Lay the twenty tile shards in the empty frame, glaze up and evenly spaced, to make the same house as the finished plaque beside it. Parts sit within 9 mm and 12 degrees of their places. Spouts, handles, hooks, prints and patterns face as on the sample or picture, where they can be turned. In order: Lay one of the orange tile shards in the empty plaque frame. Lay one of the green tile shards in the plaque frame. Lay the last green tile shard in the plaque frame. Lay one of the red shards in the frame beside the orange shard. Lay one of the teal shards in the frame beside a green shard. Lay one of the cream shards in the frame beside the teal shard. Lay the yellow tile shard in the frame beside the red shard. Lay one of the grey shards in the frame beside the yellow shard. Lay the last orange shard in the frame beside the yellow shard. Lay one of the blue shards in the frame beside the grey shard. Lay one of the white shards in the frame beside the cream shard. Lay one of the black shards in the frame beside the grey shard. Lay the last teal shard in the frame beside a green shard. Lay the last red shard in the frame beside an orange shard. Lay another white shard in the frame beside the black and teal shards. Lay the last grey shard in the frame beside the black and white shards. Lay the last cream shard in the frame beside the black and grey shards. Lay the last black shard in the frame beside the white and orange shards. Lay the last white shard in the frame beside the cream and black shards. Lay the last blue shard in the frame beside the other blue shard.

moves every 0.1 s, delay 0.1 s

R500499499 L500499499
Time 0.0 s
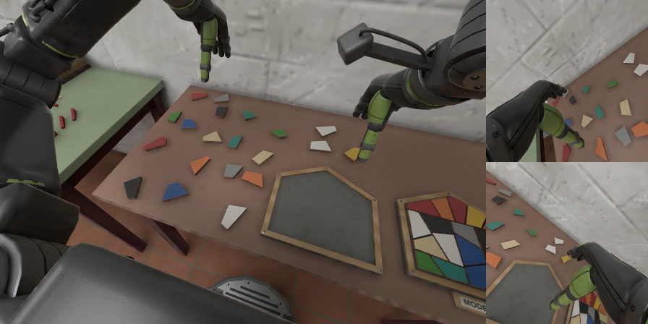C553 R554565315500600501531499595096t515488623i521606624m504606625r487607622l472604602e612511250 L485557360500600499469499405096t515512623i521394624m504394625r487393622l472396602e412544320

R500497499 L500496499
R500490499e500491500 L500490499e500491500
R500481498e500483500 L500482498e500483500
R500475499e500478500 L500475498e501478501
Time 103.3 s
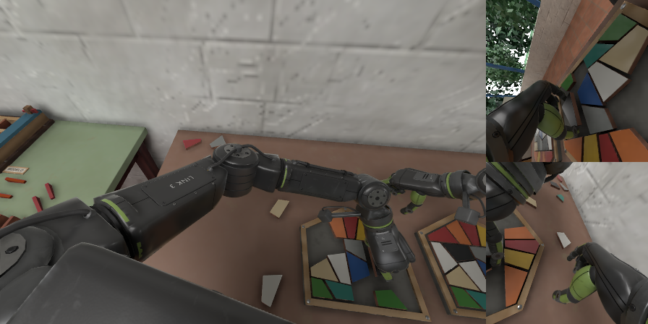C553 R606633316500600501433500575049t515503625i515591625m506544574r490541566l479539559e630566228 L588644277545589504491501600040t515491624i515417626m507455563r490458556l478458551e494585307

L499506498500500501500
L498505499e502508494
L498503500e501509494
hold
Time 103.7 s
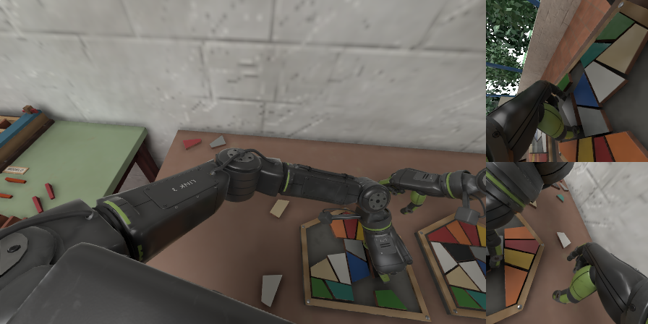C553 R606633317500600501433500575049t515503625i515591625m506544574r490541566l479539559e630566228 L588647277542591503491501600040t515491624i515417626m507455563r490458556l478458551e495587305

hold
hold
Rt499504500i500495500 Lt500490499i501510499
L499499499t500498500i500502500
Rt500504500 Lt500502500i500498500
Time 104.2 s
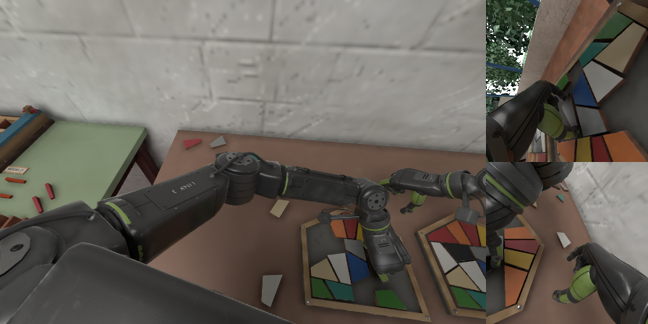C553 R606633317500600501433500575046t515505625i515588625m506544574r490541566l479539559e630566228 L588647277542591503491500600040t515491624i515417626m507455563r490458556l478458551e495588305

Ri500497500 Lt500503500i500496500
Rt501500500i500499500 Lt500503500
Rt500502500i500496500
Rt500501500i500501500 L499498499501500500500t500501500i500498500m500501504r500501502l500501502
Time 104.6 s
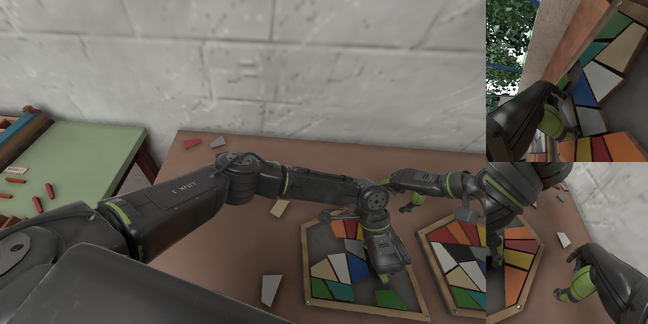C553 R606633317500600501433500575042t516507625i515585625m506544574r490541566l479539559e630566228 L588647277542591503491500600045t515494624i515413626m507455563r490458556l478458551e495588305

Ri500501500 L499497499505500500500m500501507r500502506l500501503
L500496499509500501500m500502507l501503504
L500495499510500501500m500500506l501501505e506494499
L500495499509500501500m500500504r500500502e505498497
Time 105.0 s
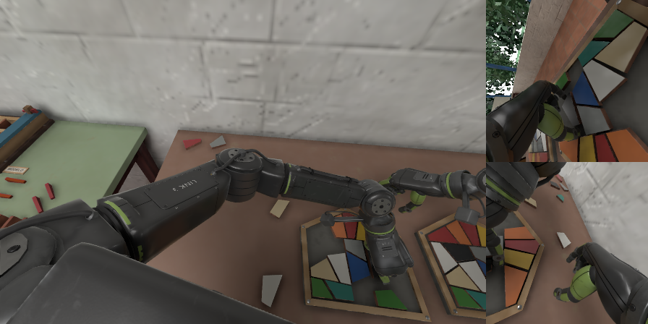C553 R606633317500600501433500575041t515508625i515585625m506544574r490541566l479539559e630566228 L588646277541590512491491599046t515495624i515412626m507457570r490460562l478461555e496586305

L499497502m500499503r500500502l500500503
L498498506r500500502
L496499509r500500502l500500502
L496499509r500500502
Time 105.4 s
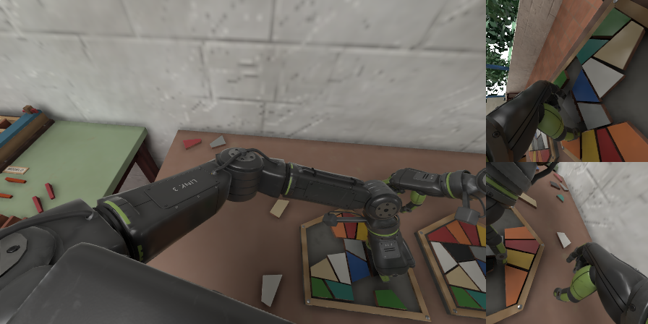C553 R606633317500600501433499575041t515508625i515585625m506544574r490541566l479539559e630566228 L588646279541590517491486599046t515495624i515411625m507456574r490460564l478461558e496585305

L497499507i500501500
L498499505
Li500502500
R498499500 L499498500
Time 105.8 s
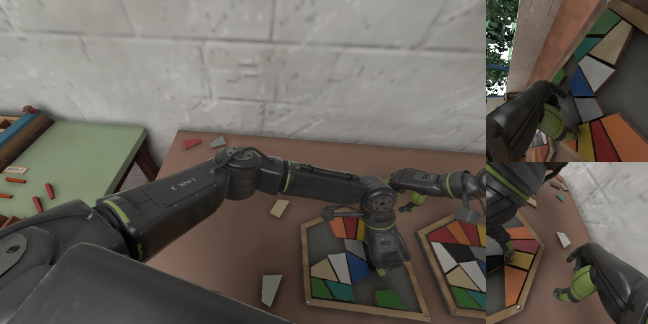C553 R606633317500600501433500575041t515508625i515585625m506544574r490541566l479539559e630566228 L588646282541590517491486599047t515495624i515411625m507456574r490460566l478461560e495585306

R495499501 L499496499
R491499504 L499493498
R485498507 L498491498501499500500
R479498510500501500500 L495490501500497500500i500499500m500500501
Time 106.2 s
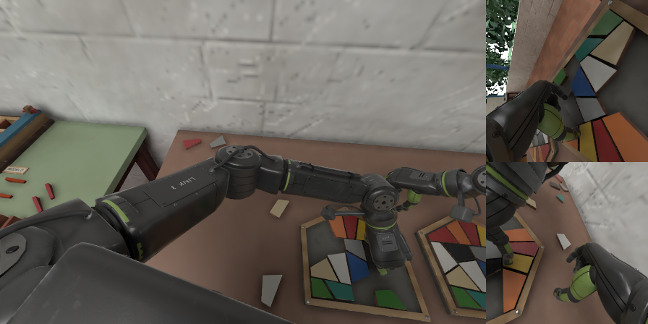C553 R604633318500600501433500575041t515508625i515585625m506544574r490541566l479539559e630566229 L588644282541590517491486599046t515495624i515413625m507456574r490460566l478461560e495585306

R474498512 L489488506500493500500
R472499514500501500500e496500518 L482487512499488501500
R470498514501501500500 L472491520498481502500
R470498514501502500500 L464495526498474503500
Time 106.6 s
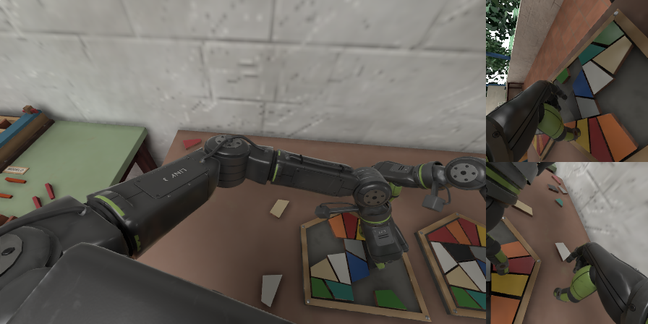C553 R593633324500600501434499576041t515508625i515585625m506544574r490541566l479539559e629567235 L582640286537590522477486596046t515495624i515412625m506456574r490460566l478461560e490583312

R471499514 L459498529498471503500e455505520
R471499514500501500500 L458499530497469503500
R471499513500501500500 L457499532496468502500
R472498513 L457498532496469502500
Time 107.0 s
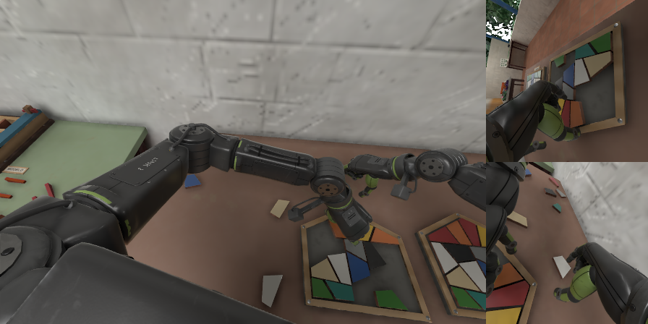C553 R581633330500600501436499577041t515508625i515585625m506544574r490541566l479539559e626568243 L565639299521593531439488578046t515495624i515412625m506456574r490460566l478461560e471583320

R472498514500501500500 L457499532496469502500
R471499514500502500500e489500523 L457499533496468501500
R471499514e488499523 L457499533496469501500
R472498514501501499500 L457499532496469500500
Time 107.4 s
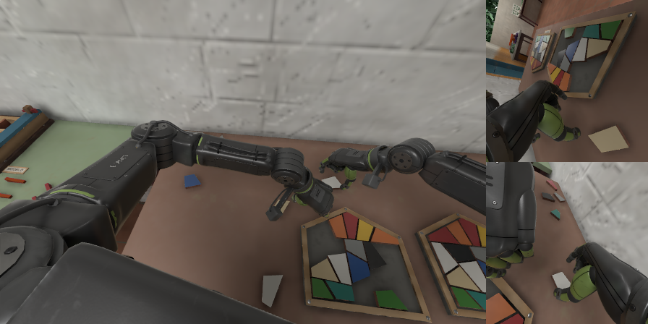C553 R569633336499600501438499578041t515508625i515585625m506544574r490541566l479539559e622569252 L546639314504595531410490542046t515495624i515412625m506456574r490460566l478461560e451584323

R472498514 L457499533496469500500
R471499514500501500500 L457499533496469499500
R471499514500502500500 L457499533496469499500
R472499513 L457499533496469499500
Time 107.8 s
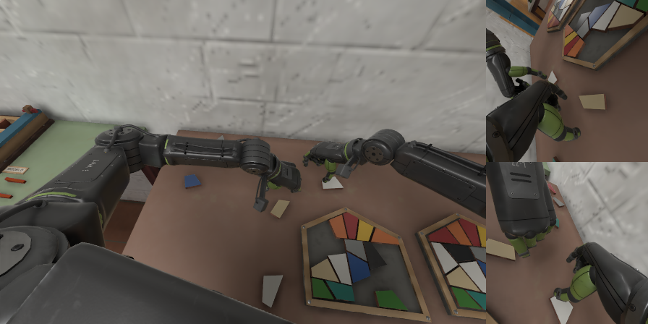C553 R557633343500600501439499579041t515508625i515585625m506544574r490541566l479539559e616570262 L527639328492597524400492498046t515495624i515412625m506456574r490460566l478461560e433586321

R472499513501501500500 L457499533496469498500
R472499514e480500522 L456499533497469497500
R472499514500501500500 L457499533498469497500
R472498514500502500500 L457499533498470497500e477494491
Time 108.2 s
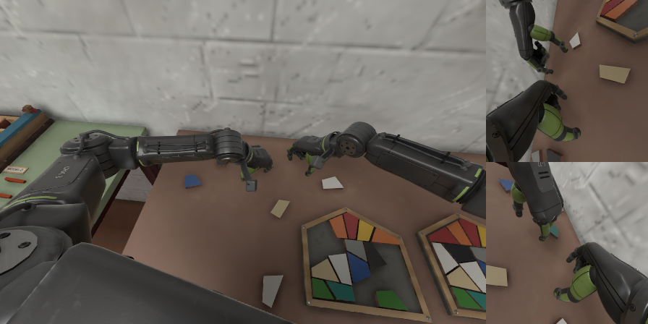C553 R545633349500600501440499580041t515508625i515585625m506544574r490541566l479539559e609571271 L508639343486598513412494453046t515495624i515412625m506456574r490460566l478461560e419586316

R472498513 L457499534498470497500
R473499514501501500500 L456499534498469497500
R473499514 L456499533499469497500
R473499513500501500500 L457498532500469496500
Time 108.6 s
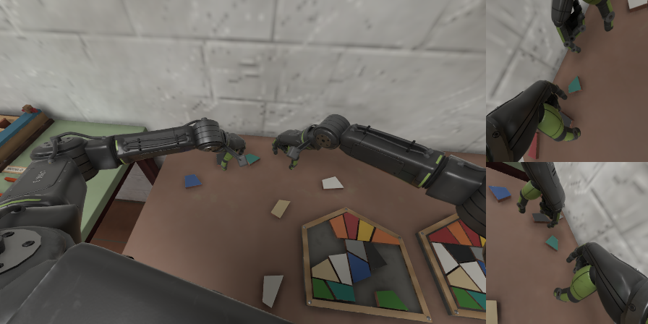C553 R533633356500600501442499581041t515508625i515585625m506544574r490541566l479539559e599571279 L489639358487599503442495419046t515495624i515412625m506456574r490460566l478461560e409584311

R473499513500502500500 L457498532500470496500
R473499513 L456498533501470496500
R473498513501501500500 L456499532501469497500e495496498
R473500513501501500500 L457499531501469497500
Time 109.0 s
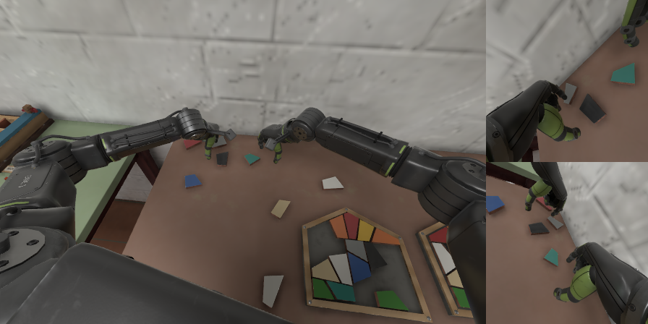C553 R521633362500600501443499582041t515508625i515585625m506544574r490541566l479539559e588572286 L470640372493600498485497401046t515495624i515412625m506456574r490460566l478461560e404583308

R475504513501502500500 L459500531502471497500
R477510511e469504509 L462504528502473497500
R482516508 L470508522502478498500
R488519505 L479509515502485499500
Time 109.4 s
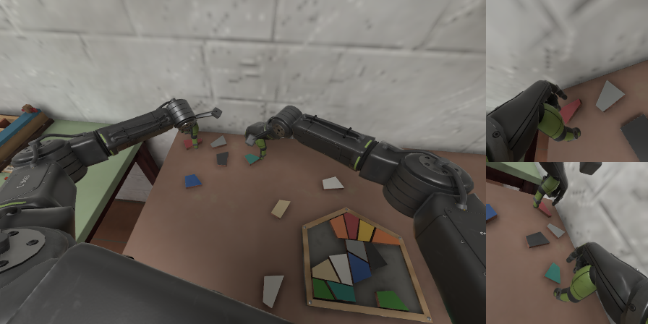C553 R510636367500600501445499583041t515508625i515585625m506544574r490541566l479539559e575574290 L453641385499600498527499404046t515495624i515412625m506456574r490460566l478461560e404583308

R494517502 L489507508502492500500
R499510500 L497504502501497500500
R501503498 L500501499
hold
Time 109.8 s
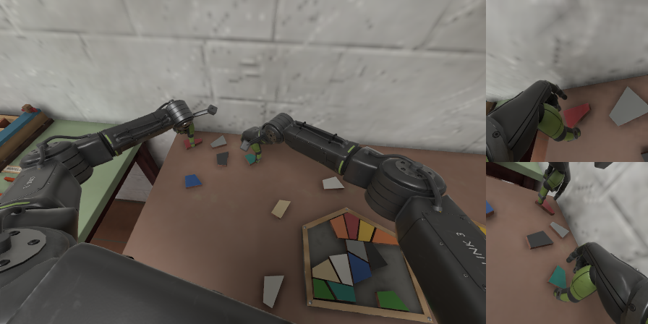C553 R507643369500600501445499583041t515508625i515585625m506544574r490541566l479539559e568577290 L448644389500600500537500407046t515495624i515412625m506456574r490460566l478461560e406585308

R501499498
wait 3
R501498498 L502498498
R502498498
hold
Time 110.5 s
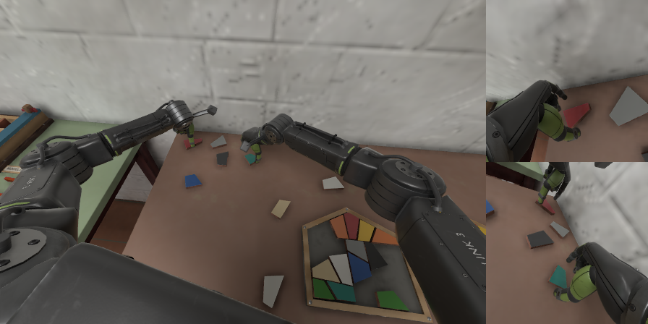C553 R507643369500600501445499583041t515508625i515585625m506544574r490541566l479539559e569578290 L448645389500600500537500407046t515495624i515412625m506456574r490460566l478461560e406585308

hold
hold
R500504498500501501500t500504500i500495500
R500509498
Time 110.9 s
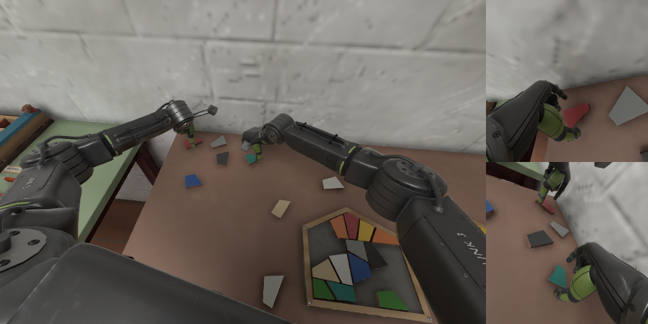C553 R508643369500600501445499583041t515508625i515585625m506544574r490541566l479539559e569578290 L449644389500600500537500407046t515495624i515412625m506456574r490460566l478461560e406585308

R501511498i500495500
R501509499t500503500i500497500
R500507499t499501500
R500504498t500506500i501493500m500500499r500500499l500500499
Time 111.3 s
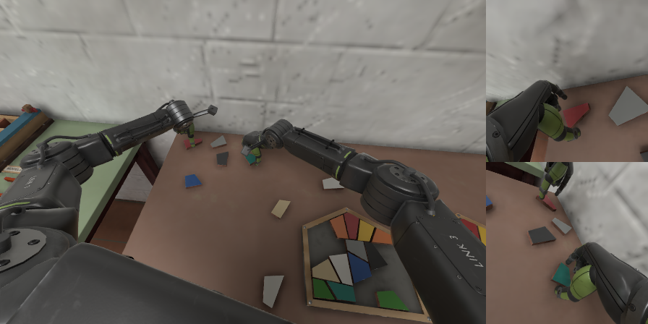C553 R508648369499600501445499584034t515512625i515579625m506544574r490541566l479539559e567580290 L449644389500600500537500407046t515495624i515412625m506456574r490460566l478461560e406585308

Rt500501500i500498500m500500501r499500500l500500501
R501499498t500506499i500494499m500500499r500500499l500500499
Rt500499500i500504500m500500501r500500501l500500501
hold
